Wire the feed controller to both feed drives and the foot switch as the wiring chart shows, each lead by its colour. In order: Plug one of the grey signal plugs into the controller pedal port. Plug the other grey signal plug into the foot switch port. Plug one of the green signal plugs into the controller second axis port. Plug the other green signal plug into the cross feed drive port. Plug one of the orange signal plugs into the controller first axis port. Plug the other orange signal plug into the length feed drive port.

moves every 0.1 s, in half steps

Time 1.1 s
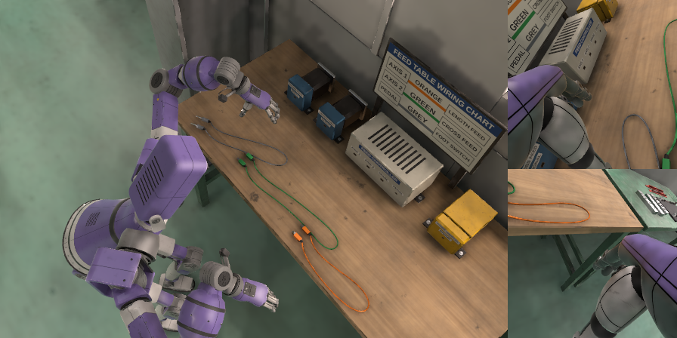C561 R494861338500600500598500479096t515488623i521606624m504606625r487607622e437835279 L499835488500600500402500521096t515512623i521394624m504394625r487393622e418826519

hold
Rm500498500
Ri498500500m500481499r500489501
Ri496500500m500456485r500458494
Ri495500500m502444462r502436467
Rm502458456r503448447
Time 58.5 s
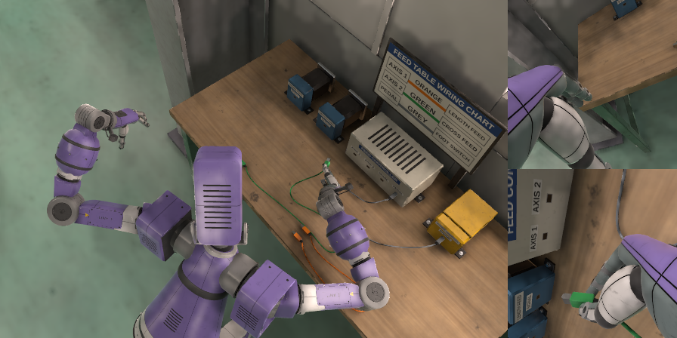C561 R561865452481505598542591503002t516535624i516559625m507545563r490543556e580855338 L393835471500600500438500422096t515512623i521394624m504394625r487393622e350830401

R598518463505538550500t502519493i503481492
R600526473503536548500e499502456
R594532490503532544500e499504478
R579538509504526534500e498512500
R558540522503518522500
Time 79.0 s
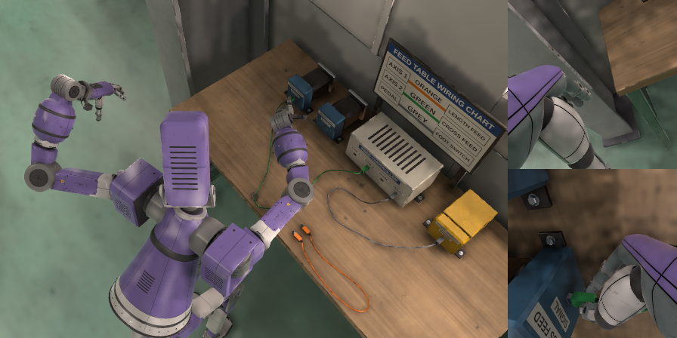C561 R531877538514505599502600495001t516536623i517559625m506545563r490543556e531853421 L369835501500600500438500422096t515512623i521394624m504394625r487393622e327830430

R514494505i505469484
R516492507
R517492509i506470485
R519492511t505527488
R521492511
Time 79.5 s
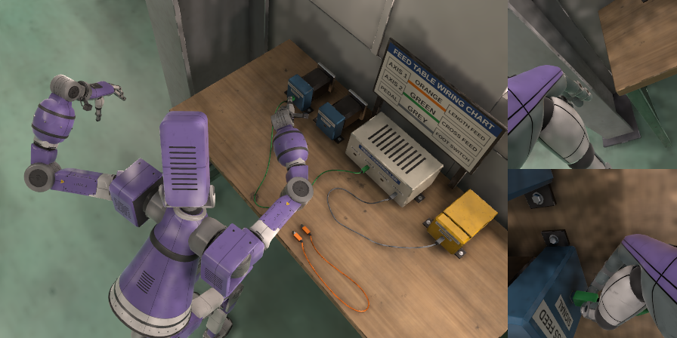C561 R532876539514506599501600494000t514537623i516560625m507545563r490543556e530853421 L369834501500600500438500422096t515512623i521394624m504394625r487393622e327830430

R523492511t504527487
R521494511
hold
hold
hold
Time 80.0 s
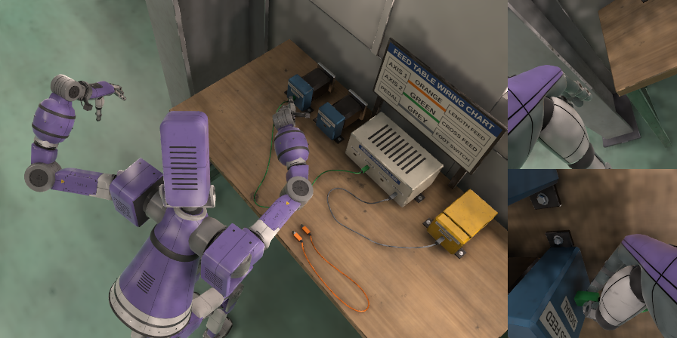C561 R533876540514506599501600494000t513539622i515561626m507545563r490543556e530852422 L369834501500600500438500422096t515512623i521394624m504394625r487393622e327830430

R512494507
Rt504519492i505474489
R506496504500500500500t501507498i501491497
R500500500t500499500i500501500
R498500500t500498500
R500500496t500498500i500501500
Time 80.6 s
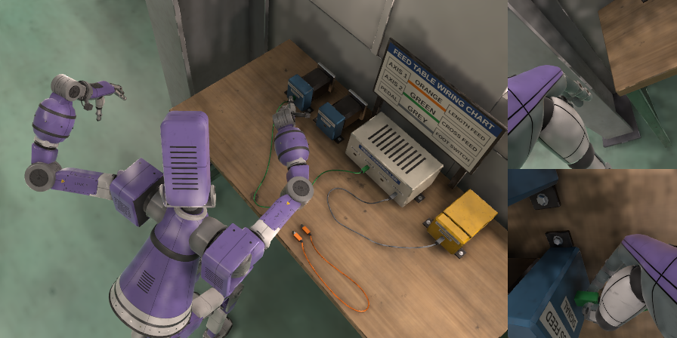C561 R533876539514506599501600494003t513537622i515564626m507545563r490543556e530852422 L369835501500600500438500422096t515512623i521394624m504394625r487393622e327830430

R503496478t500498500i500501500
R507488457500498496500
R502462440499488486500i500500499e555480448
R489436431496478474500t501498500m500500502r500499502
R487424419493468460500t502497501i500500499m500499505r500499505
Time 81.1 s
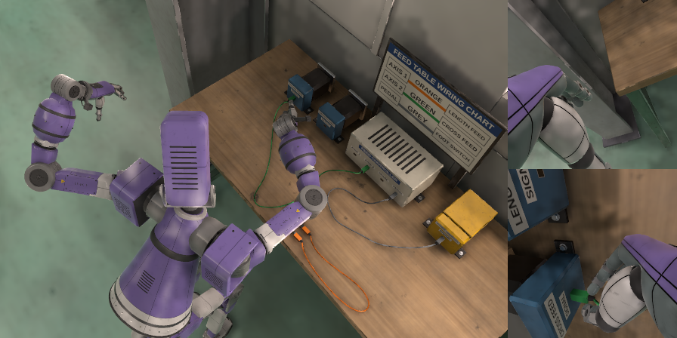C561 R532867526505506600515599493005t513535622i515565625m507545564r490542557e540849412 L369835501500600500438500422096t515512623i521394624m504394625r487393622e327830430

R492430410493462452500t502496502i500499500m500497506r500498507
R513454395495462452500m500500505r500498506
R532480382495462454500t501498501m500500502r500499505
R542492375493464454500t500499500m500500502
R544494375493464454500t500499500m500500502r500500502e539478361
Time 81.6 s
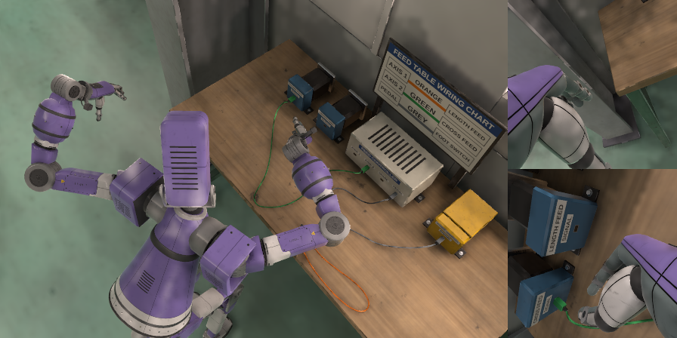C561 R537859496477516596556583500008t515531624i515564626m507543569r490540565e555842385 L369835501500600500438500422096t515512623i521394624m504394625r487393622e327830430

R542496377493462454500
R544496375493462454500m500500502r500500501
R544494375493464456500m500500502
R544494377495464456500m500500502
R542494377495462454500m499500502
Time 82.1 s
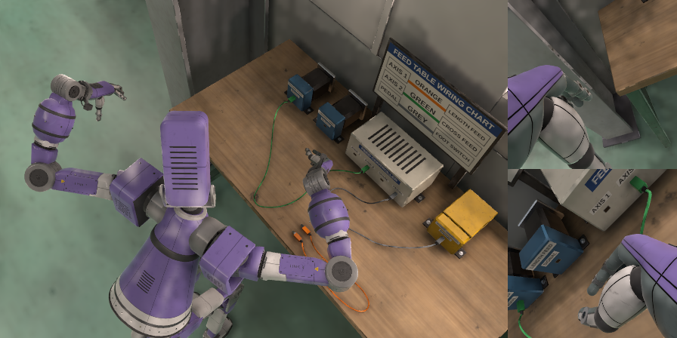C561 R547858463458534584582555519008t515530624i515564626m507543572r490540566e556839348 L369835501500600500438500422096t515512623i521394624m504394625r487393622e327830430

R542494377493464454500m499500502
R542494375493464456500
R542498375495464458500
R540504375495466460500
R540506377495470460500e434508406
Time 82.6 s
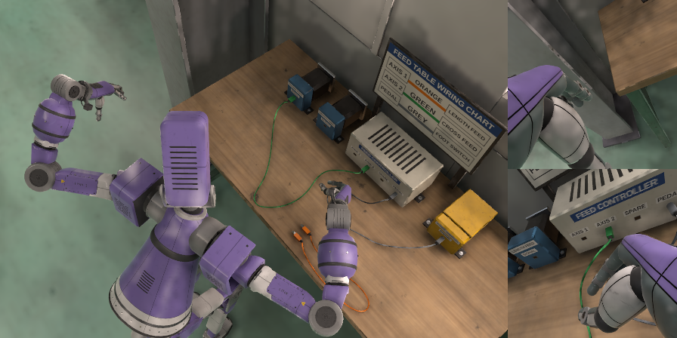C561 R557858433452554569588526541008t515530624i515564626m506543574r490540566e543840317 L369835501500600500438500422096t515512623i521394624m504394625r487393622e327830430

R538512379496472464500e435512422
R538518381496472466500e433518430
R533520394496476472500e445516450
R528520410497482478500e455516463
R522516434497486484500
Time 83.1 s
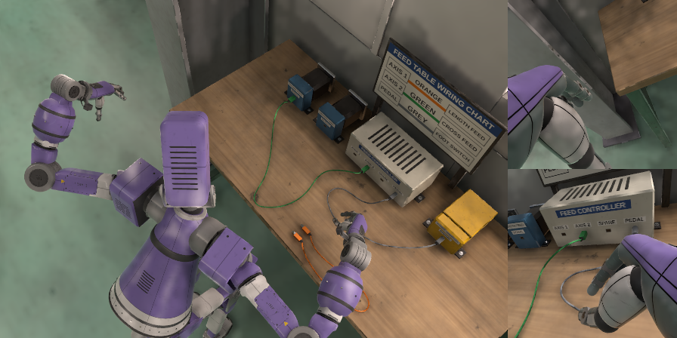C561 R566863404455569558581504558008t515530624i515564626m506543574r490540566e527844300 L369834501500600500438500422096t515512623i521394624m504394625r487393622e327830430

R515512455497490488500
R508506473497494492500
R503504488
R502502496
hold
hold
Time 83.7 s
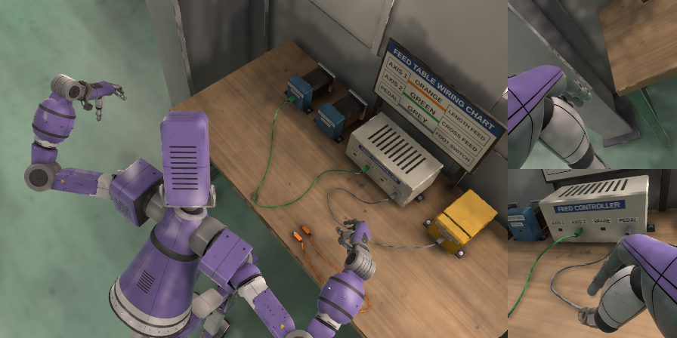C561 R568865397457572554578500562008t515530624i515564626m506543574r490540566e524845298 L369835501500600500438500422096t515512623i521394624m504394625r487393622e327830430

B496502500
B485508500
B472515500
B463520500
R494496496 B464520500
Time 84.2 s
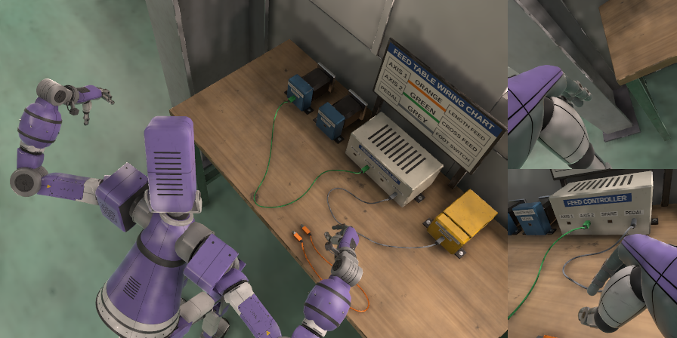C561 R555865392457572554578500562008t515530624i515564626m506543574r490540566e514845294 L357835496500600500438500422096t515512623i521394624m504394625r487393622e317830426

B473514500
hold
hold
hold
hold
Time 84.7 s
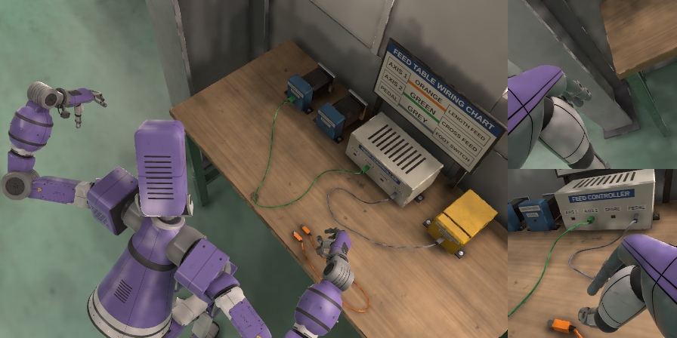C561 R551865390457572554578501562008t515530624i515564626m506543574r490540566e507845291 L353835494500600500438500422096t515512623i521394624m504394625r487393622e310830423

hold
hold
hold
hold
hold
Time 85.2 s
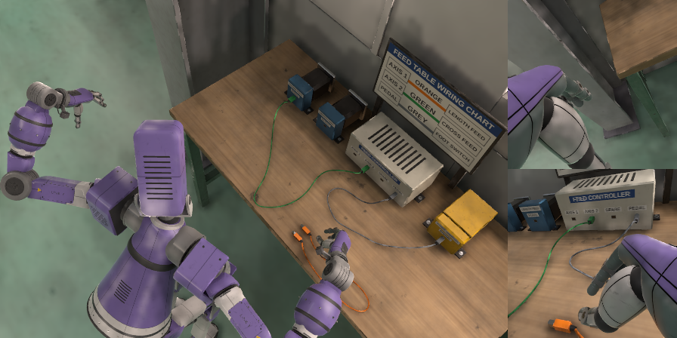C561 R551865390457572554578500562008t515530624i515564626m506543574r490540566e507845291 L352835494500600500438500422096t515512623i521394624m504394625r487393622e310830423

R491512511
R481526521
R472538532
R466546538500498500500
R466554538
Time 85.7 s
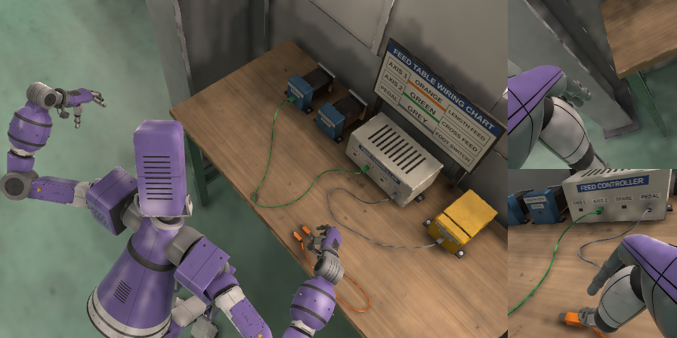C561 R546872396456572554578500562008t515530624i515564626m506543574r490540566e508844291 L352835493500600500438500422096t515512623i521394624m504394625r487393622e310830423

R472554532
R481550521
R489546511
R494536504
R498524502
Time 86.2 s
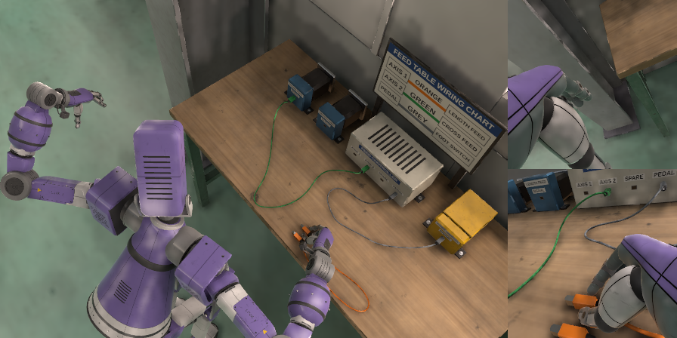C561 R541885401456572554578500563008t515530624i515564626m506543574r490540566e510842293 L352835494500600500438500422096t515512623i521394624m504394625r487393622e310830423

R502512500
R500506500
R500502500e500508498
hold
hold
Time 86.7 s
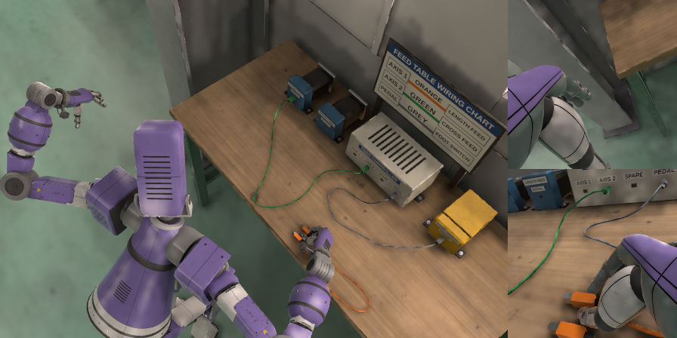C561 R541886401456572554578500563008t515530624i515564626m506543574r490540566e510843293 L352835494500600500438500422096t515512623i521394624m504394625r487393622e310830423

hold
Rt499504500i500495500
hold
Rt500504500i501494500
Rt500504500i501494500
Rt500503499i501496499
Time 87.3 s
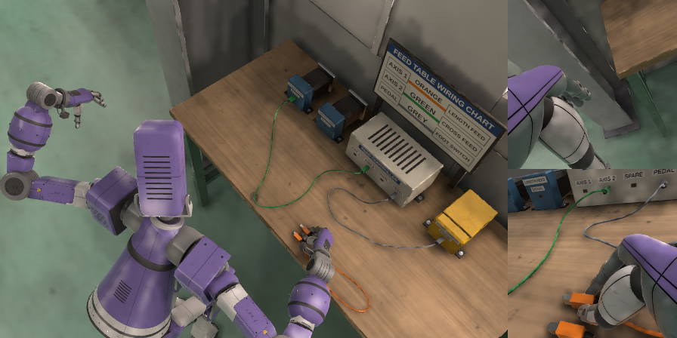C561 R541886401456572554578500563003t516533625i516559626m506543574r490540566e510843293 L352835493500600500438500422096t515512623i521394624m504394625r487393622e310830423

Rt500510497i501489496m500500498r500500498
Rt501518493i503483492m501500497r500500497
Rt500514495i502487495
R500490500t500508497i501493497m500500497r500500497
R500470500500502504500m500500497r500500497
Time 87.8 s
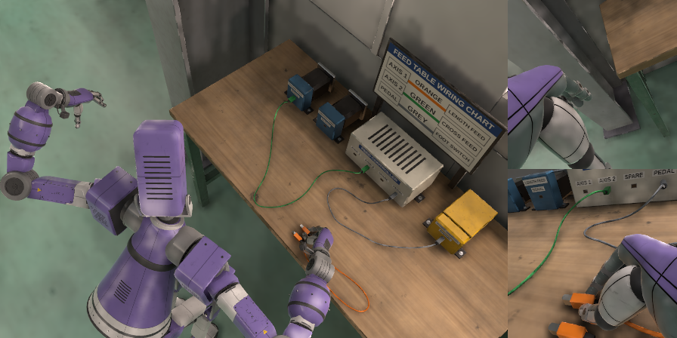C561 R541886401456572554578501563002t515534624i516558625m507543571r490540563e510843293 L352835494500600500438500422096t515512623i521394624m504394625r487393622e310830423

R502444504503508512500m500500497
R507424514503516522500t501508498m500500497r500500497
R516428529504524532500
R527450548505532544500t501510497i502490497m500500497r500501497
R532474560505536550500t501512496i502488496m500500497
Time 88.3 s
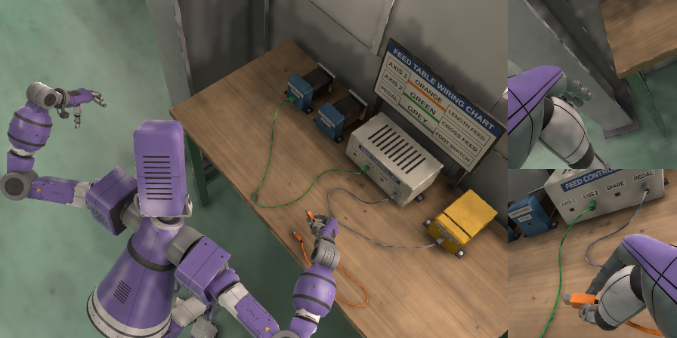C561 R545869409450557566586522546002t515534624i516558625m507544566r490541558e514841296 L352835493500600500438500422096t515512623i521394624m504394625r487393622e310830423

R532482564507538552500t501514495i502487495m500500497r500501498
R532484564507538552500t502516495i502485494m500501497r500501499
R532486562507538552500t502518494i503483493r500501499
R530490564505538552500i503482493r500501499
R530492566505540552500
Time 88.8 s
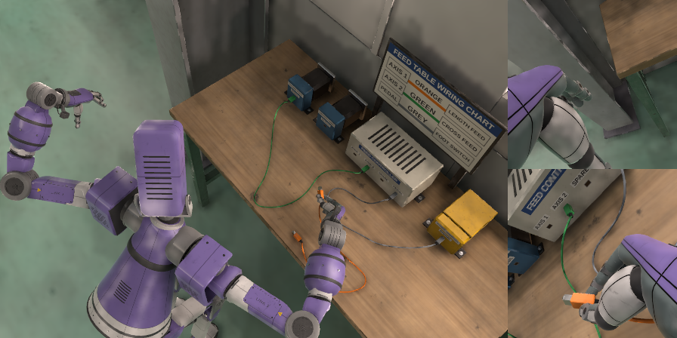C561 R553865424454532583580556523002t515535624i516558625m507545563r490542556e526840309 L352835493500600500438500422096t515512623i521394624m504394625r487393622e310830423

R530496566505540552500r500501499
R530500564505538552500
R530506566507538552500
R531512568507540552500e530496562
R529516568505538552500
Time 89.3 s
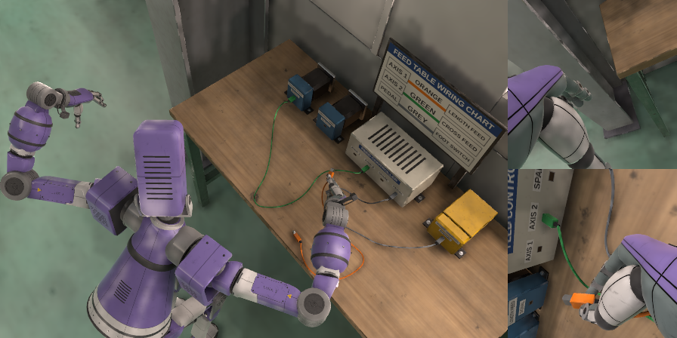C561 R563865445479508597545589503002t515535624i516558625m507545563r490543555e535841325 L352834493500600500438500422096t515512623i521394624m504394625r487393622e310830423

R529514572505538552500
R533524570505538550500
R541530569505536546500
R546536561504528538500
R547540551504522528500
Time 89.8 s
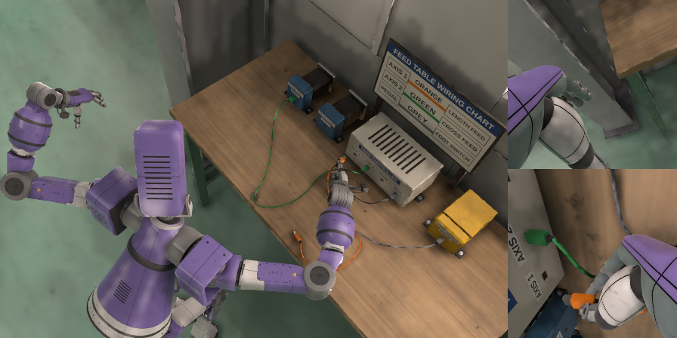C561 R572871461504500600509600499002t515535624i516558625m507545563r490543555e540842344 L352835494500600500438500422096t515512623i521394624m504394625r487393622e310830423

R540534535501514516500
R527524520501508510500
R517516511t502515495i503484494
R508508505500502502500t501513496i502486495
R504504504t500507498i501491497
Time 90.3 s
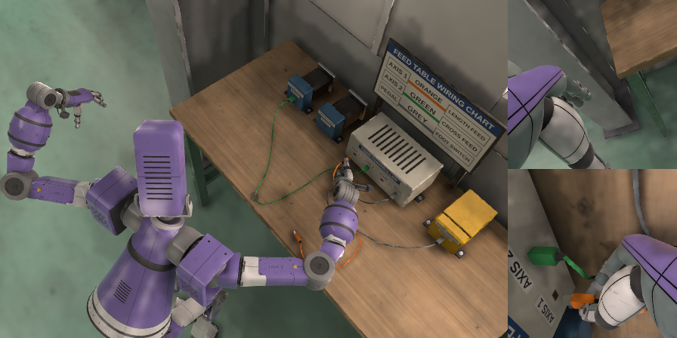C561 R579877467511500599500600500002t515534624i516558625m507545563r490543555e541845353 L352835493500600500438500422096t515512623i521394624m504394625r487393622e310830423

R502502502500502500500
R500500500t501508498
hold
hold
hold
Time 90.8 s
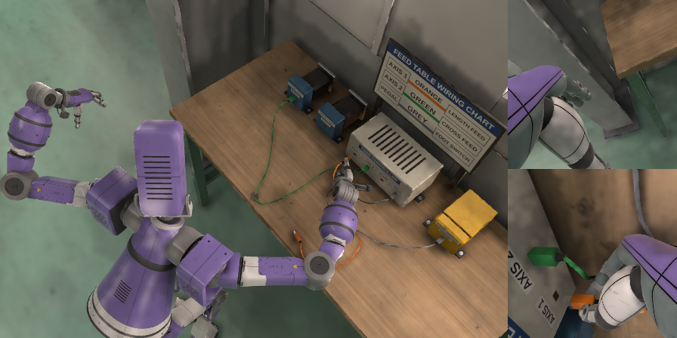C561 R579877467512500599500600500003t515534624i516558625m507545563r490543555e541845353 L352835493500600500438500422096t515512623i521394624m504394625r487393622e310830423

R504500500500500504500
R508500501499502510500
R508502503499502512500
R508502505499500508500
R508500505
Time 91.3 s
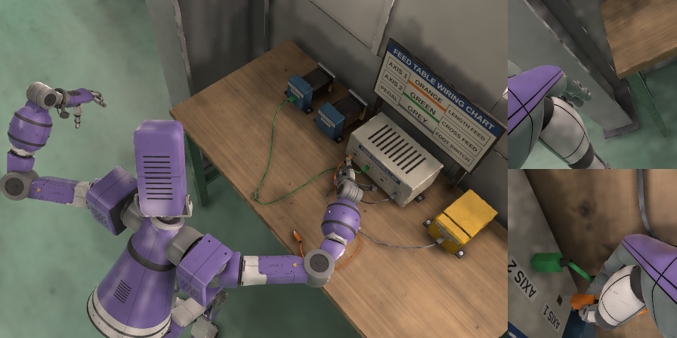C561 R581878467513502599493600499003t515534624i516558625m507545563r490543555e541846355 L352835494500600500438500422096t515512623i521394624m504394625r487393622e310830423

R506500506
R504500504
R504500504
R504500504
R506500506
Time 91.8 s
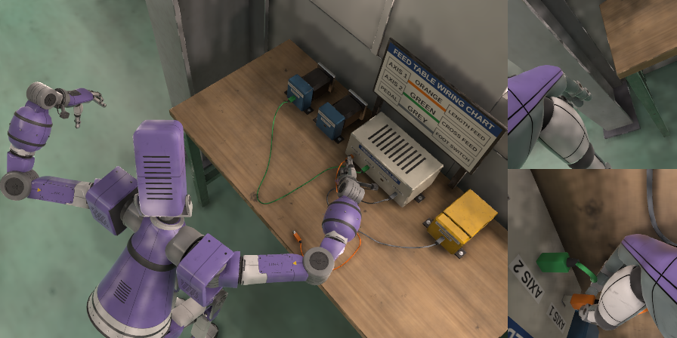C561 R583878468513502599493600499003t515534624i516558625m507545563r490543555e541846357 L352835493500600500438500422096t515512623i521394624m504394625r487393622e310830423

R506498506
R506498506
R506498506t502510497i502490497
R508498505t502512497i502488496
R508498505t502513496i502486495
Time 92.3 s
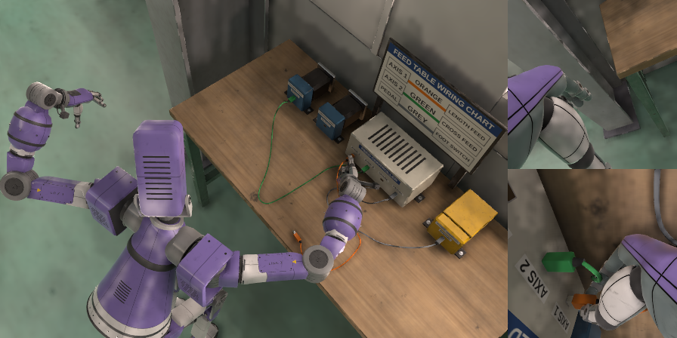C561 R584877469513502599493600499002t514534624i516558625m507545563r490543555e540846359 L352835493500600500438500422096t515512623i521394624m504394625r487393622e310830423

R506498506t503515495i503484494
Rt503517494i503482493
Rt504519493i504480492
hold
R504498504t504523491i504476489
